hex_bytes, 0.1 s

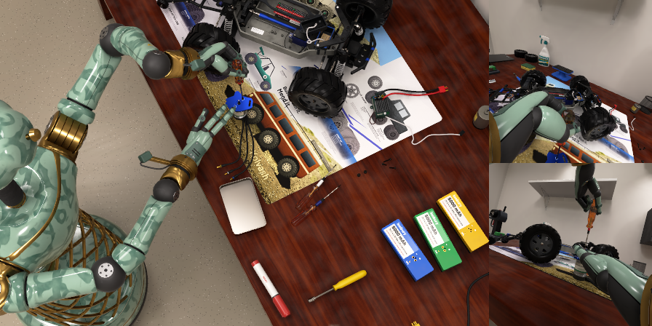R -129 1668 730, 2 69 73, 76 -48 44, 25, tips 46 87 63, 22 120 81, 4 129 85. L -28 1482 777, 77 56 -31, -28 -15 -95, 0, tips 13 -35 103, 15 -41 103, 6 -39 51. Camera 2443, -2 93 36, 100 2 0

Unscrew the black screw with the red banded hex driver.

800800800800800800B6E8008008008008008008008008008017FB7FE8BC82477EFFF800800800800800800800800800
